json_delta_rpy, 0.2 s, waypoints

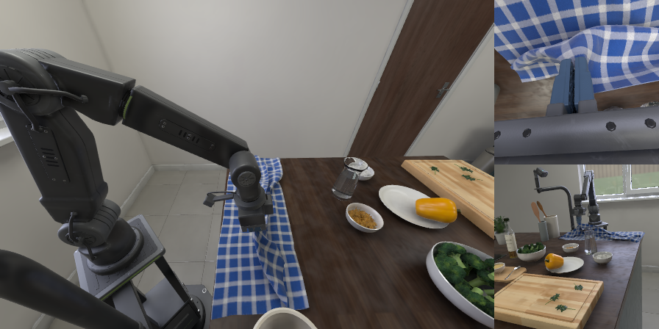R 280 -284 113, 10 -10 -99, 71 71 0, 2. Camera 83 -440 492, 59 55 -59, 69 -73 0

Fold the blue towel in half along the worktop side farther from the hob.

{"arm": {"position": {"x": -19.4, "y": 18.7, "z": -8.0}, "rotation": {"roll": -6.7, "pitch": -6.7, "yaw": 0.4}, "grip": 0.01}}
